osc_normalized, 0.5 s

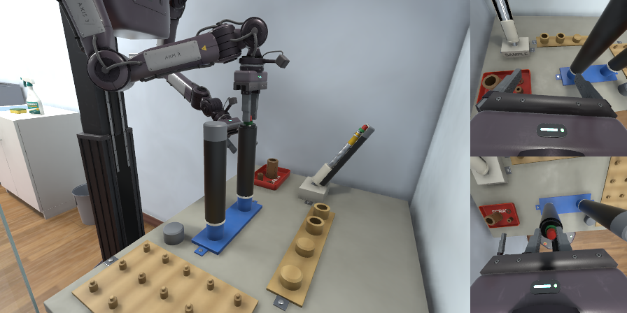R 467 -56 304, 1 0 -100, -24 -97 0, 31. L 419 85 170, 74 -34 -57, -41 -91 0, 110. Base. Camera 617 -699 420, -27 90 -34, 96 29 3

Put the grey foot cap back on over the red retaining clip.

[-0.052, -0.028, 0.180, -0.003, -0.022, -0.007, -0.20, 0.001, -0.002, 0.000, 0.000, 0.000, 0.000, -1.00, 0.000, 0.000, 0.000]
